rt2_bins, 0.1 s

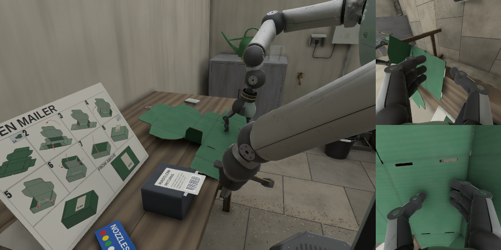R 495 -44 22, 24 0 -97, -97 2 -24, 50, tips 0 -35 145, 23 33 147, 0 33 147, -23 33 147. L 458 272 23, 17 -67 -72, 18 74 -65, 49, tips 0 34 145, 23 -33 147, 0 -32 146, -23 -33 146. Base. Camera 384 833 460, 31 -85 -43, -94 -34 -1

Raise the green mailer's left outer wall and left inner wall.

0 128 128 128 128 128 128 150 128 128 128 128 128 128 128 128 128 128 128 128 129 128 125 128 128 128 156 128 128 128 128 128 128 128 128 128 128 128 128 128 128 128
